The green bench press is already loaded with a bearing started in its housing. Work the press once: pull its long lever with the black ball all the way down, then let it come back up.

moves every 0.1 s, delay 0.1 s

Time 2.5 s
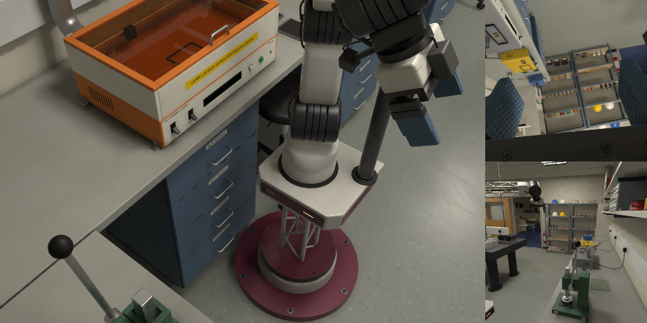C547 R564612371553582477551492585094e556598536

hold
R492502501500498502500
R479506503499494506500
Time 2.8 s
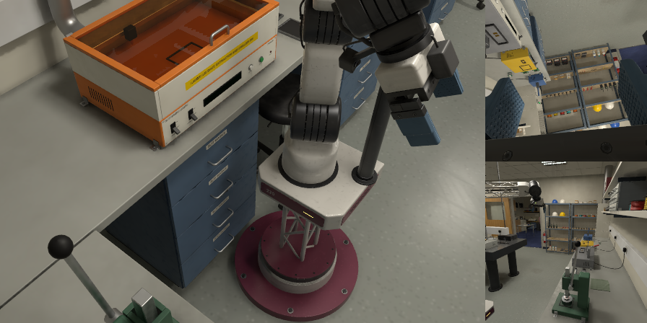C547 R564612372552582477551492586094e556598536

R465509505497489510500
R454512506496486513497
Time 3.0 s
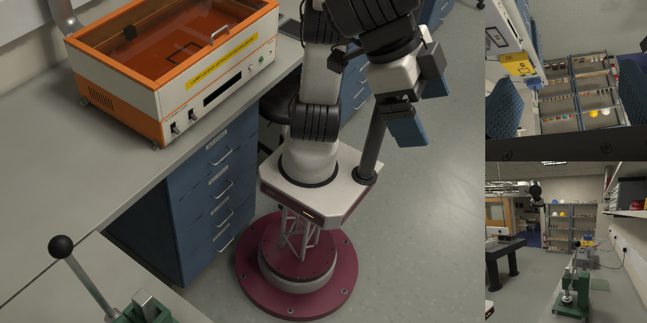C547 R559614372549584478547495588094e556598536

R445514506496484515500
R439516506496482517500
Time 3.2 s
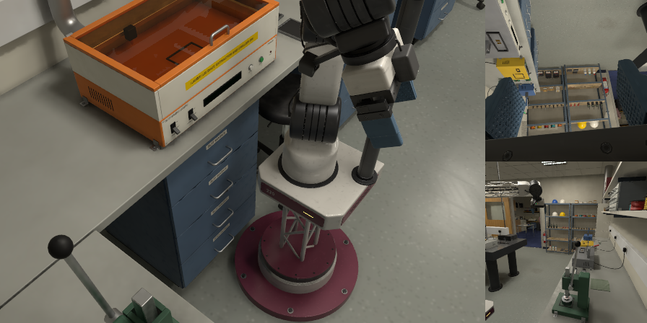C547 R549616374543588481537502593091e556598535

R436516506496481518500
R435516506496481518497
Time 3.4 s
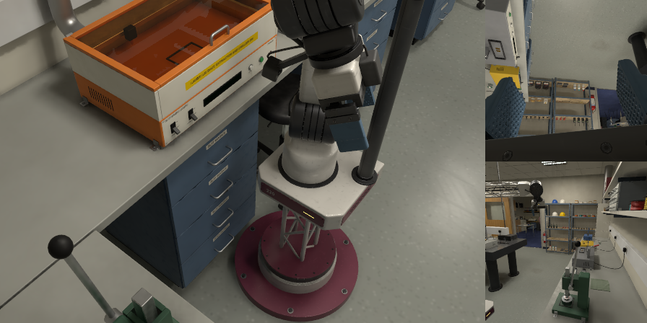C547 R536619375535592483524509597091e555598534

R435516505496481518500
R435516504496481519500
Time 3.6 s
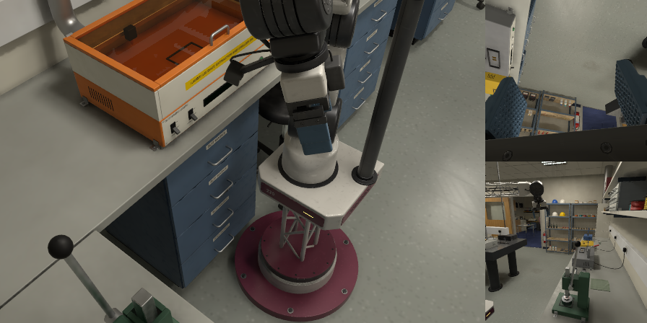C547 R523623376526595484509514599088e554598533

R435517502496480519500
R434517500496480519497
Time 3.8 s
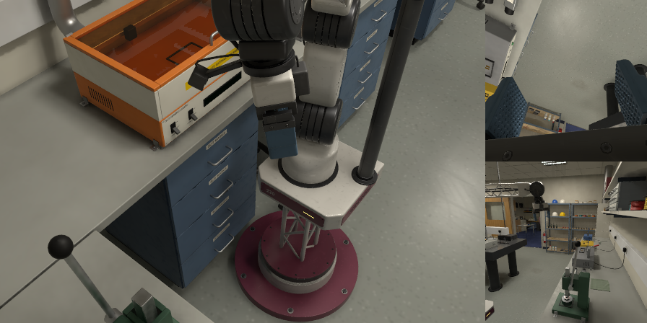C547 R509626377515598484493517598088e553598531

R434517498495481519500
R435517496495481519500
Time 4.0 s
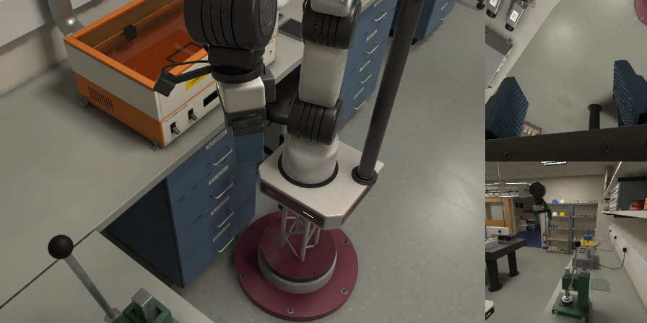C547 R496630377505598483477518596085e552599530

R436518494495481519500
R436519492495481518497
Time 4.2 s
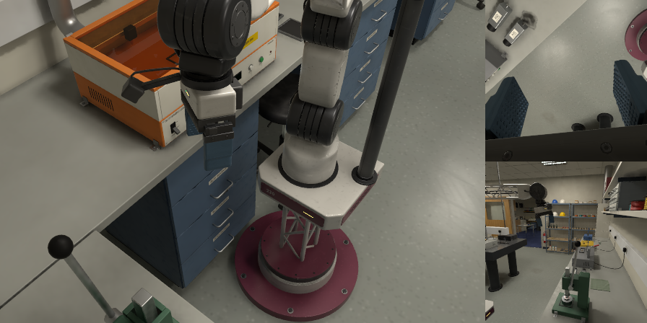C547 R482633376495598479462517591085e551599528

R437518489495481518500
R438519484496481519500
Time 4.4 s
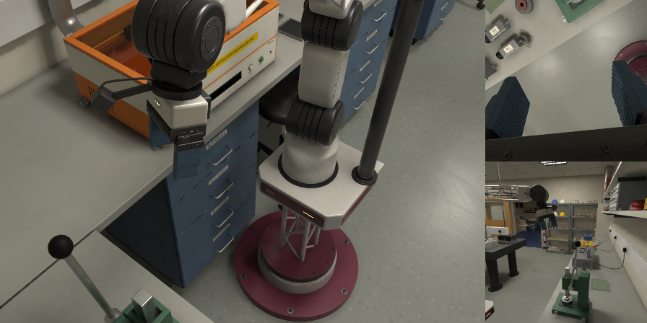C547 R469637374487596475448515584082e549600526

R444519480496482518500
R452518478496484516500
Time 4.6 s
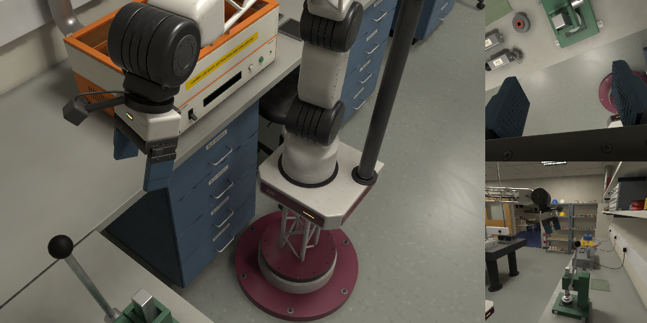C547 R457641371478593470435509576082e546600523

R463514478496487513500
R474511480496490510497
